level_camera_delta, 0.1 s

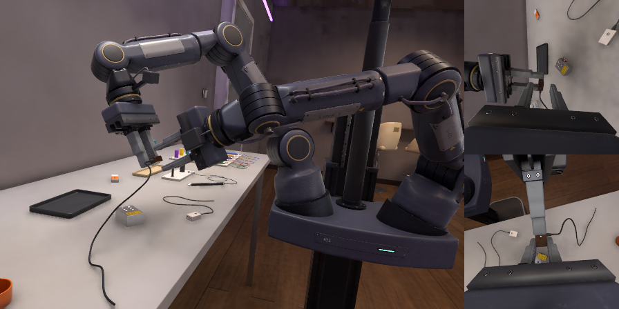R -161 129 622, 46 86 -20, -40 0 -92, 21. L -126 115 607, -79 50 34, 46 86 -20, 34. Camera 281, 1 16 99, 100 -9 0

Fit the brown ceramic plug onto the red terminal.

R500500500500500500479 L489506505499499500500
